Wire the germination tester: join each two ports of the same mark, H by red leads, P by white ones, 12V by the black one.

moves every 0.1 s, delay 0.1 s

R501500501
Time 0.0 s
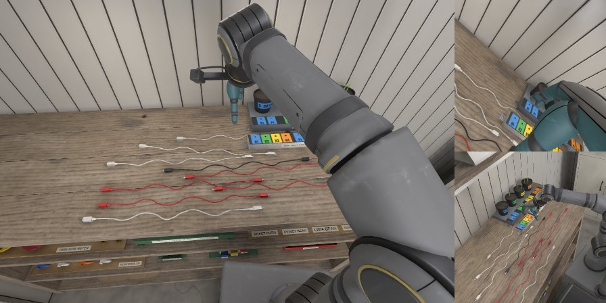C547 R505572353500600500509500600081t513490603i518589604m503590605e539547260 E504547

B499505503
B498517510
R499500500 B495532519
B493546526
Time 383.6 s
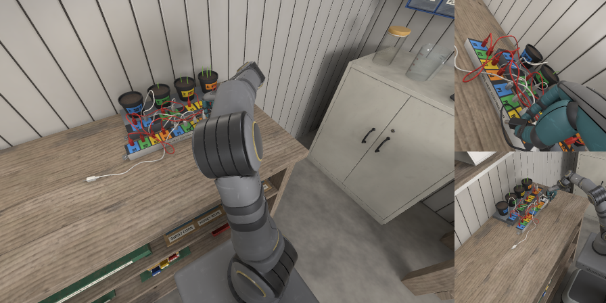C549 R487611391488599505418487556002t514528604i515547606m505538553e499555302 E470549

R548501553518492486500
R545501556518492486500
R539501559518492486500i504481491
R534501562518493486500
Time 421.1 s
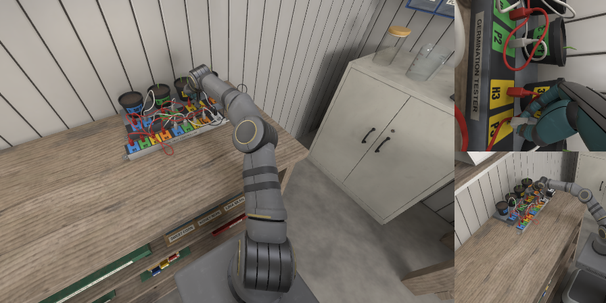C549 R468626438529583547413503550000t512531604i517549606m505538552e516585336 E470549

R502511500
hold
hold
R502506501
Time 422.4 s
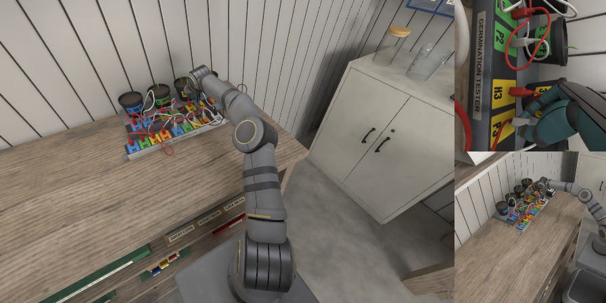C549 R468626437530584546413503550000t510531604i517549605m505538552e516585336 E470549

R501500500
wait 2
Rt504518493
R500499500499502501500t504512496i499488495m500499502
R500498501498510508500t503501499i497498498m500499505
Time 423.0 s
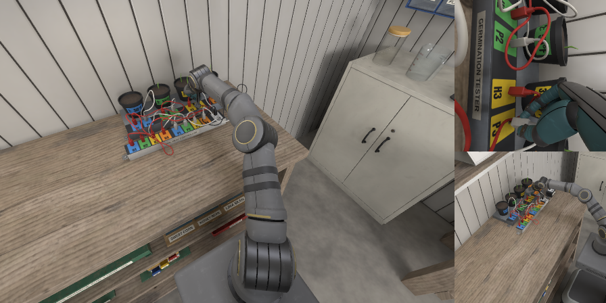C549 R468626437530584546413503550000t510531604i517549605m505538552e516585336 E470549

R501497501495520515500t502493500i496506500m500498507
R502495502494528521500t502492500i497507500m500500505e498496498
R502495503493532524500t502493500i498507500m500500505e497497498
R502495503493534526500t501496500i499504500m500500504
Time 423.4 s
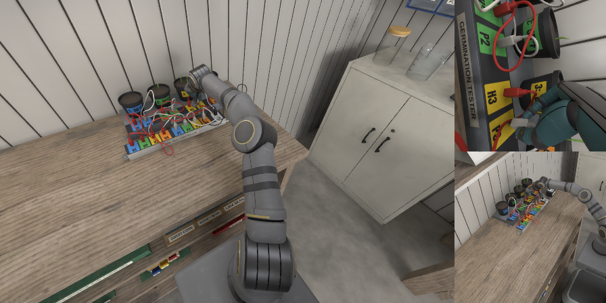C549 R469626437526589538423496563006t512526604i514553605m505536559e515585336 E470549

R503495503493534526500t500499500i499501500
R503494503492535526500
R504494503492535526500
R504494502492535526500t500501500i500499500
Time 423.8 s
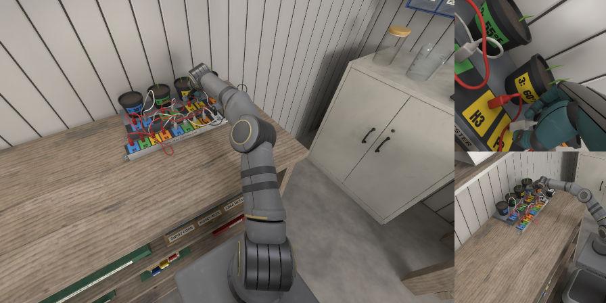C549 R469624438511596524454484587012t513522604i512557605m506536562e514583335 E470549

R505494502493534526500
R504494502493534526500m499501500
R504495501493532525500
R503497501495524518500
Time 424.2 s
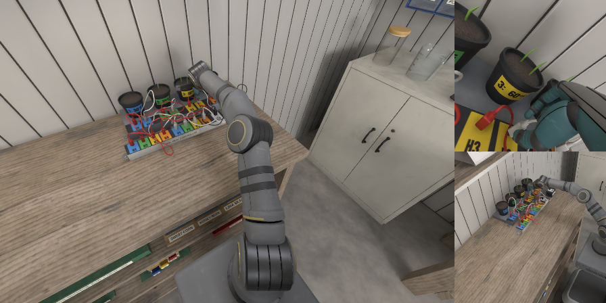C549 R469623438491598516494484598011t513523604i513556605m505536562e512582334 E470549

R502498500497514511500
hold
R500499500
hold
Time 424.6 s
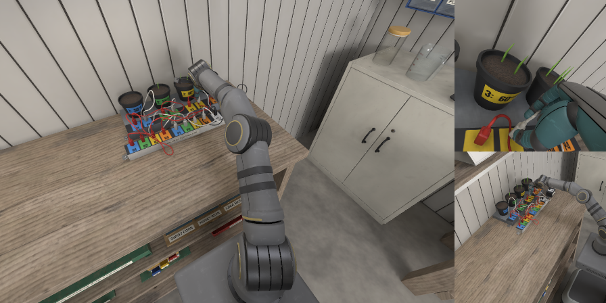C549 R469622438478596515516489598011t513523604i513556605m505537562e511582334 E470549

hold
R506500502501500504500t500496500i500504500
R511501504501500508500t500495500i500505500
R516506505502500512500
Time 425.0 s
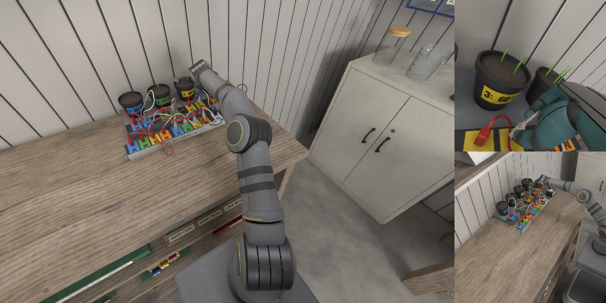C549 R470622439476596515517489598013t513521604i513557605m505537562e511581334 E470549

R516512506502500513500
R511517505501500510500
R506519504501500506500e512506503
R502517502e506506503
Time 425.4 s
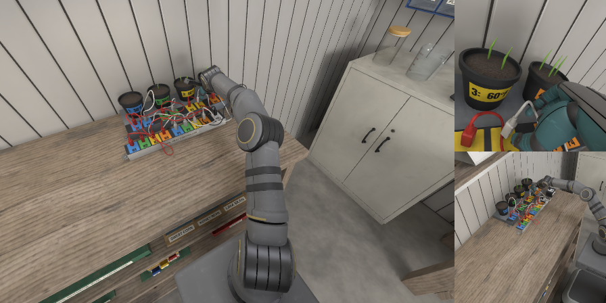C549 R474625440465592517518489598018t512518604i513561605m505537562e518581334 E470549

R499512500e503504502
R495507498
R492504496
R490501495
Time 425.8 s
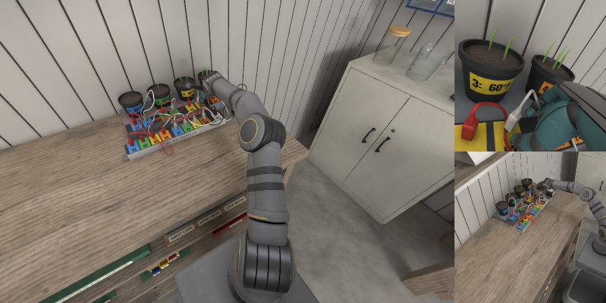C549 R473629440463591517518489598018t512518604i513561605m505537562e519582335 E470549

R489501494
R488500494
R489500494t500498501
R492500496
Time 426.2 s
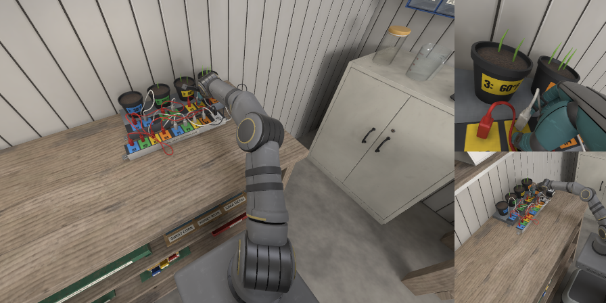C549 R470629439463591517518489598017t513519604i513561605m505537562e518581334 E470549

Rt500497501
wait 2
Rt500497500
hold
Rt500494500i500503500
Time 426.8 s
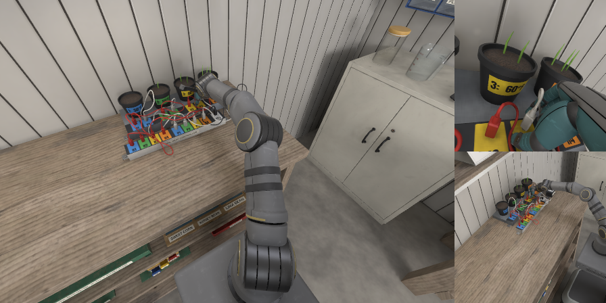C549 R468629438463591517518489598018t513518605i513561605m505537562e517580334 E470549

R499501500t500488500i500508500
R498501499t500487500i500507500
R497502498t500488499
R496502498t499491499m501499500
R496502498
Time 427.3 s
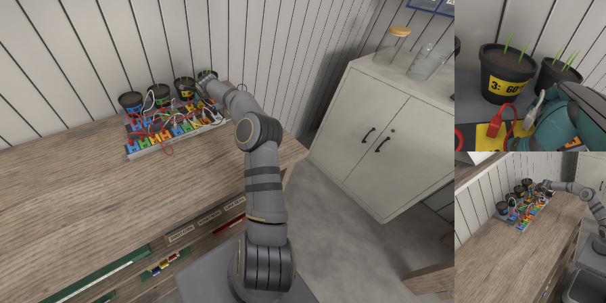C549 R468629438463591517519489598030t514510604i513568605m505537562e517580334 E470549

R496501498
R498497499t498496500
R499494500t498496501
R500493501t498498501
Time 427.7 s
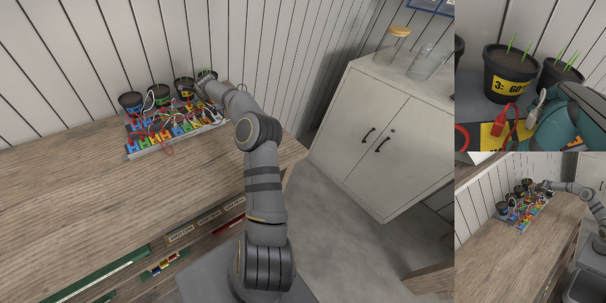C549 R467629437463592517518489598033t514507604i513568605m506536562e516580333 E470549

Rt499502501
Rt500505500
Rt501505500
hold
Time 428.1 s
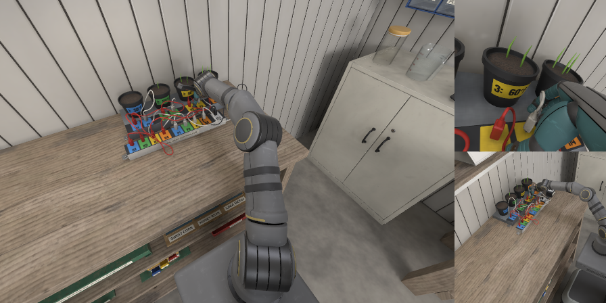C549 R467627437463592517518489598033t512506605i513568605m506536562e516579333 E470549

hold
Rt500501500
R500498500t500502500i500497500
R501492500499500497500t500508500i500491500
R502485501499500493500t500512500i500488500
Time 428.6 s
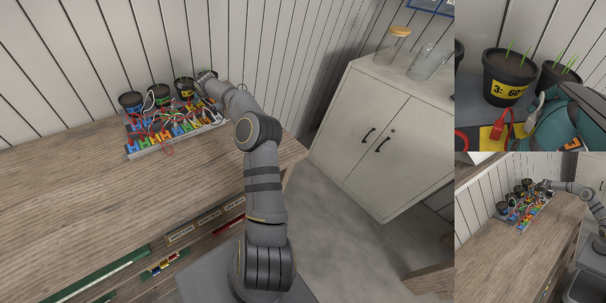C549 R467627437464592517518489598029t513510605i513567605m506536562e516579333 E470549

R503482502498500490500t500511500
R504483503498500489500t500504499i500496499
R504489503498500490500t500500499i500499500
R504494502499500492500t500500499
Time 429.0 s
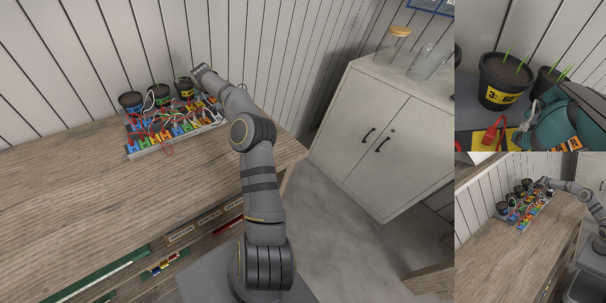C549 R468622438473595515517489598013t513521604i513557605m506536562e513580333 E470549

Rt500507499i501493499m500500499
Rt500500501i500499500m500501500
Rt500499501i500499500
Rt501505499i501493499m500500499
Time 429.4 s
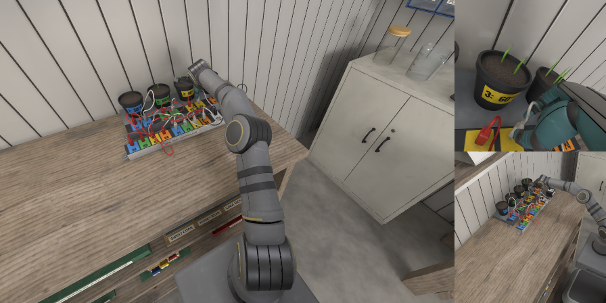C549 R469622438478596514517489598011t513523604i513555605m506536562e511582334 E470549

Rt500501500i500500501m499500500
Rt500506499i500496499
Rt499498501i499504501m500500501
Ri499504500
Rt500500501i500500501
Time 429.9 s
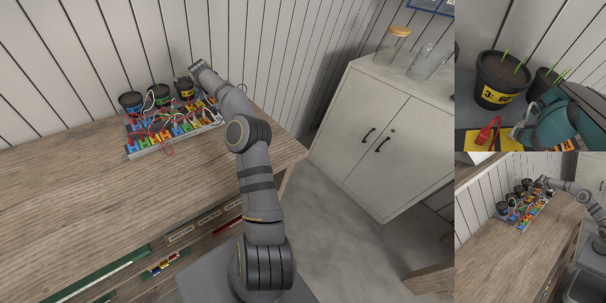C549 R469622438478596514517489598007t513525604i513553605m505537562e511582334 E470549

R500500501t500505500i500495500
R499500502
Rt500506500i501493500
Rt500505500i501494500
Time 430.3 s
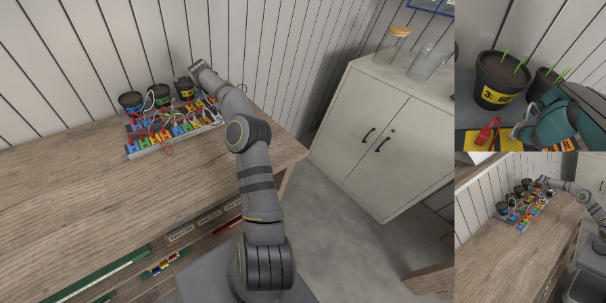C549 R469622438478596515517489598004t513527605i513552606m505537562e511582334 E470549

Rt500499500i501494500
R501501500i501493499
R501502500i501493499
R501503500
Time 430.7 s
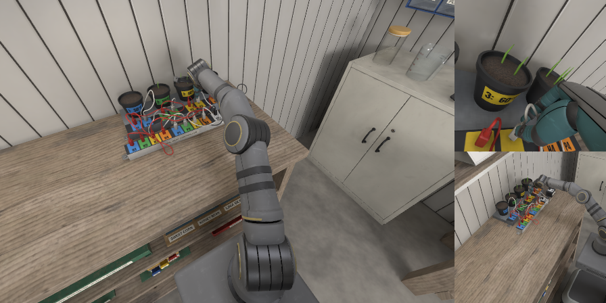C549 R469622439478596514517489598001t513528605i514546606m505537562e510582334 E470549

R500503500t500505499
R500504500t501510497i501493497m500500497
hold
hold
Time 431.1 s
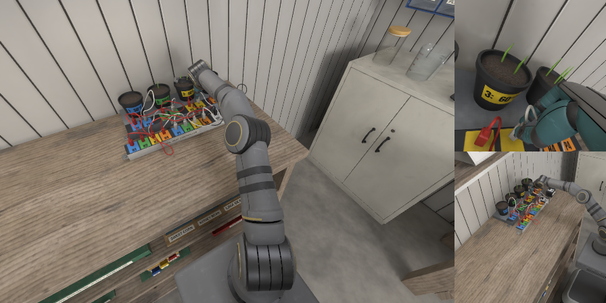C549 R469622439478596515517489598000t513528605i514543606m505537562e511582334 E470549

Rt500508498m500500497
hold
Rm500500497
hold
Rm500500497
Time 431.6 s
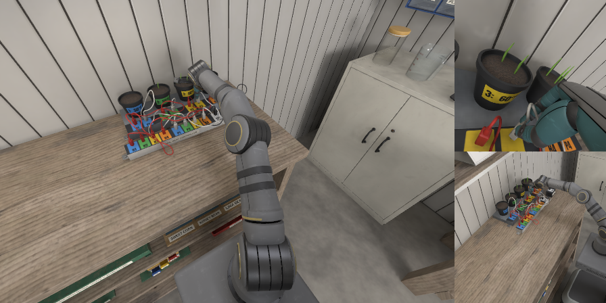C549 R469622439478596515517489598000t513529604i514544605m506537557e511582334 E470549

R500503502
R501503502
R501505502
R501508502
R500510502
